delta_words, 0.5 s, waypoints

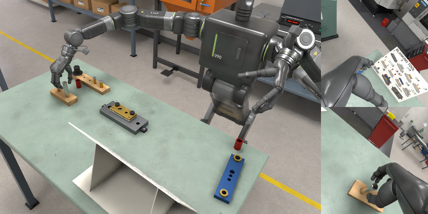R -428 712 1022, 0 100 0, -60 0 -80, 36, tips 15 21 124, 23 72 125, 6 72 125, -10 40 66, -21 39 60. L 291 446 636, -88 47 -4, -25 -40 88, 96, tips 15 12 123, 21 -106 124, 4 -106 125, -13 -107 122, -28 -104 102. Base. Camera 816, 3 63 77, 100 -5 0

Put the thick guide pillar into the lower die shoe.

R right 0 close 15t500507500i500492500m500490500r500500500l500500499 L right 0 tipaway 0 B500500500
